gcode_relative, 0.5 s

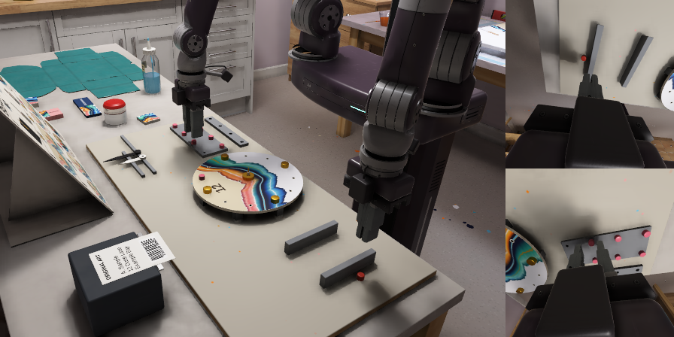R 401 -229 61, 1 1 -100, -1 -100 -1, 27. L 365 317 94, 1 0 -100, 0 -100 0, 3. Base. Camera 863 685 562, -50 -70 -51, -83 56 3

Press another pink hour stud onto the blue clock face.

T1 G91 G1 X-0.8 Y-1.9 Z-8.9
T2 G91 G1 X0.0 Y0.0 Z0.0 A0.0 B0.0 C0.0 S6.3
